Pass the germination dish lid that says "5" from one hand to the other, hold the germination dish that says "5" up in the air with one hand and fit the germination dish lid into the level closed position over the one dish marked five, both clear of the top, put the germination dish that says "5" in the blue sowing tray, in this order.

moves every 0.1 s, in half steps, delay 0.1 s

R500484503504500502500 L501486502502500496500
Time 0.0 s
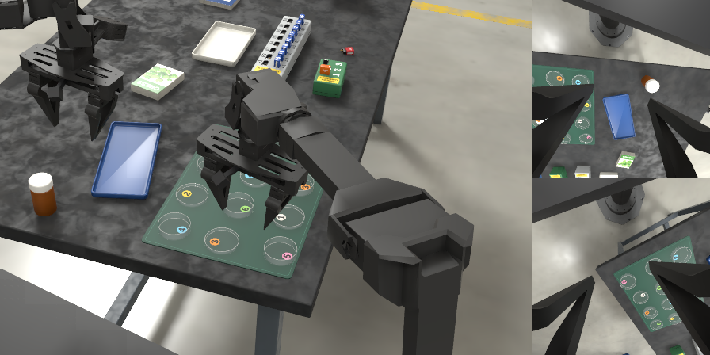C540 R503674441501600498411501547066 L437664473499600500412499547066

L506490508502502493500
L515494519504504492500
L531506539508508488500
L550520562513512484500
L568528584517518479500
L576532598520520477500
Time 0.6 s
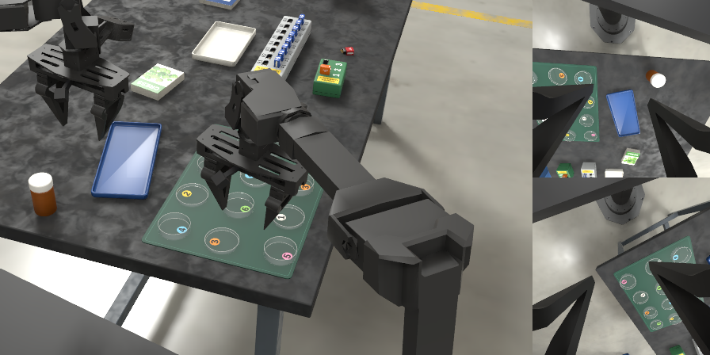C540 R503673441501600498411501547066 L442668479503600504415501552066

L579534606523520474500
L580534610522520472500
L582534611522522472500
L583532613522522472500
L584532615523520474500
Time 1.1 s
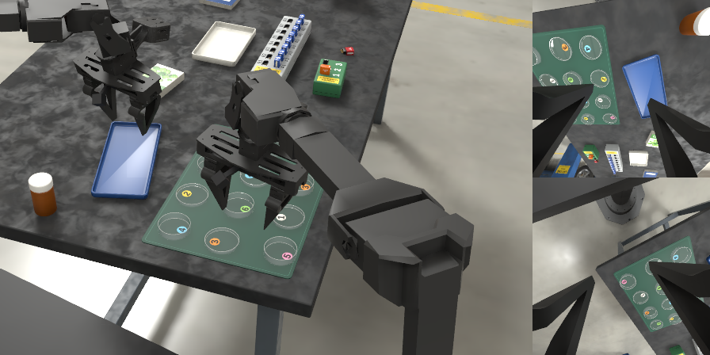C540 R503673441501600498411501547066 L457678499519597514425505566066

L588532614523520474500
L590532610523522474500
L589530605522522472500
L586530601522520472500
L579530596520518474500
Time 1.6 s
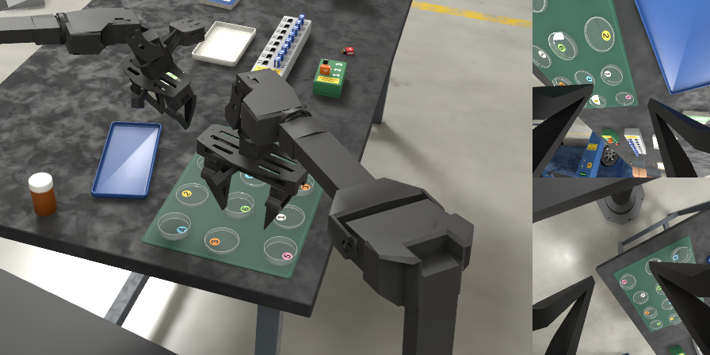C540 R503673441501600498411501547066 L473688520536590523438505578066

L573532591518516475500
L566532586518516478500
L562530581517514479500
L560528578517514479500
L554520567515512480500
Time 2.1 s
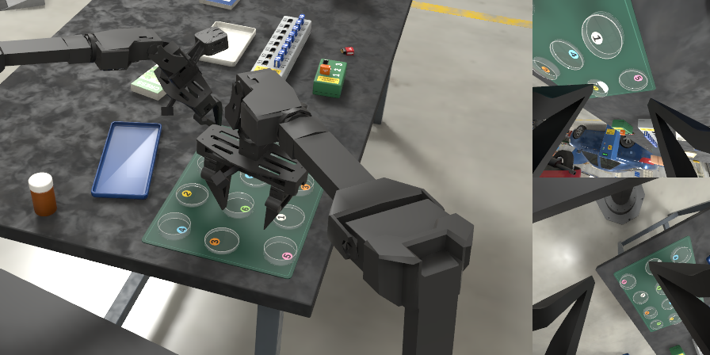C540 R503673441501600498411501547066 L485699535549583527448503585066

L543508553512510483500
L530494535
hold
L514476512
hold
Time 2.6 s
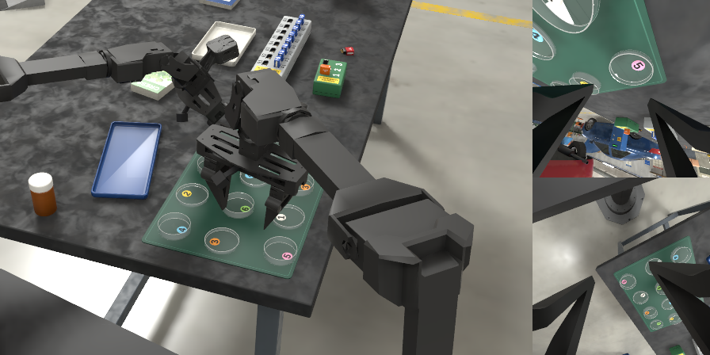C540 R503673441501600498411501547066 L491706544556578528453502588066

hold
L507478505503500495500
L504482505505498496500
L503492503507498497500
L501506502509496498500
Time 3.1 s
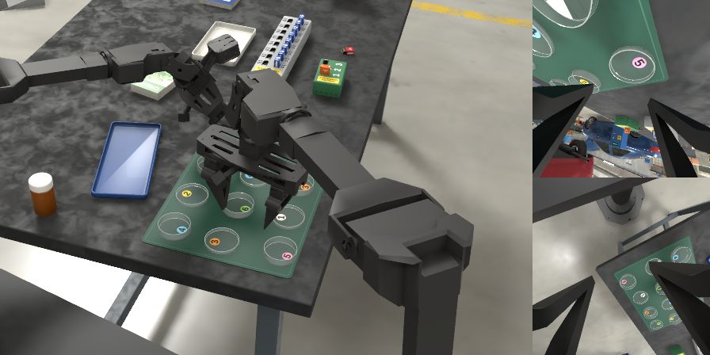C540 R503673441501600498411501547066 L492707544556577529453501588066

L502510499509496498500
L503510497509496498500
L503508497
L503506500
L503504503
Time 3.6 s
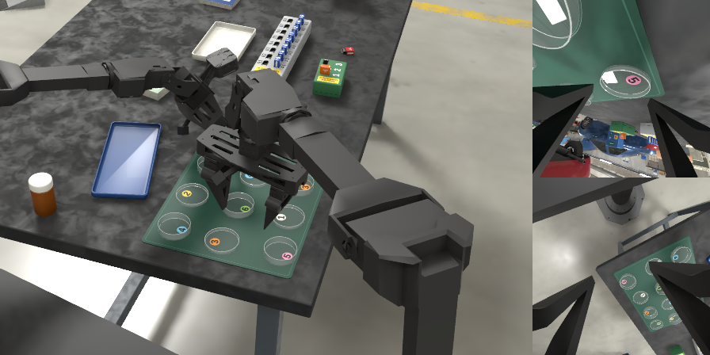C540 R503673441501600498411501547066 L491713544554577533451497587066

L504502505
L504498505
hold
hold
L504486505503498497460
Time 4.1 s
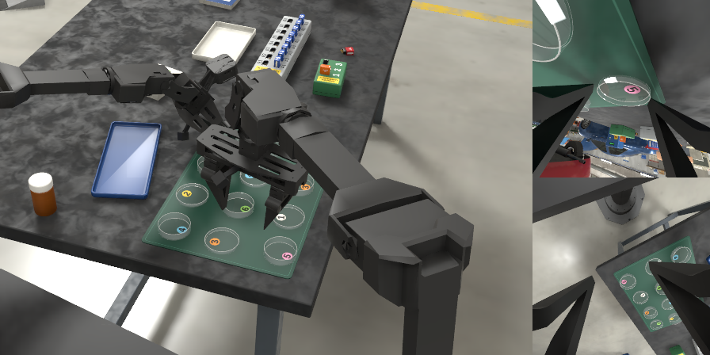C540 R503673441501600498411501547066 L491715544555577533451497587066

L504486505503498497460
L504486505503500497490
L504486505503500497490
L504486505502500499490
hold
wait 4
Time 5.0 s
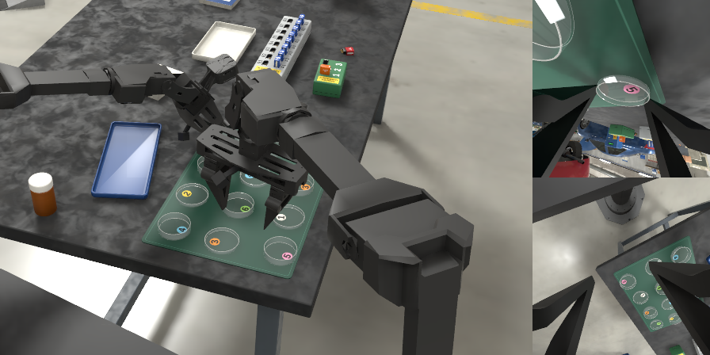C540 R503673441501600498411501547066 L491715544554577534450497586057

hold
R498484507508496504500 L501474502
R497484515512492506500 L502460496
R497482528522484508500 L501436489502502496500
R496482539529480510500 L501408476502502496500
R496478547534476514500 L506384462495502491500
R496472552538474516500 L511366450490498485500
